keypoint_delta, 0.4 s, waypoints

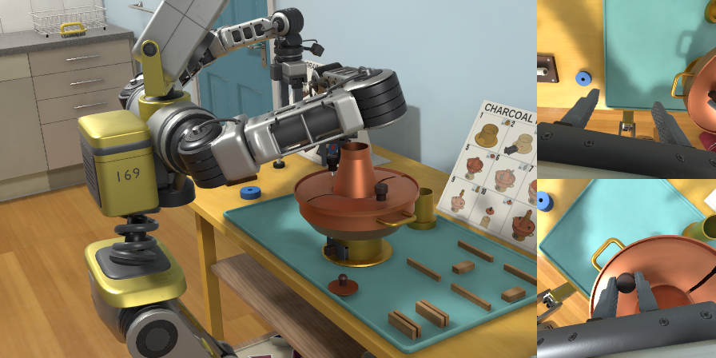R 112 514 1466, 3 94 34, 100 0 -9, 25. L 30 443 1651, 0 100 0, 33 0 -94, 79. Base. Camera 712, -2 35 94, 100 6 0

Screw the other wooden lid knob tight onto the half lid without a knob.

R500509499510499499490500501
